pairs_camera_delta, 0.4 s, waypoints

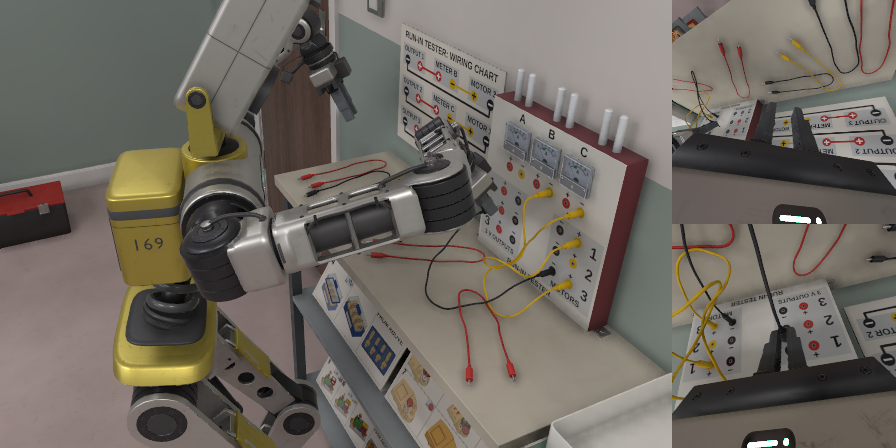R 289 -34 1270, 56 53 63, -42 -47 78, 10. L 30 -244 1460, 47 79 38, 19 -51 84, 23. Base. Camera 798, -1 -85 -52

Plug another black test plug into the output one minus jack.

R: position x=+31 y=-11 z=+9 rotation rx=+0.0 ry=+0.0 rz=+0.0 grip=-10 | L: position x=+0 y=+0 z=+0 | base forward=+0 left=+0 turn_left=+0.0
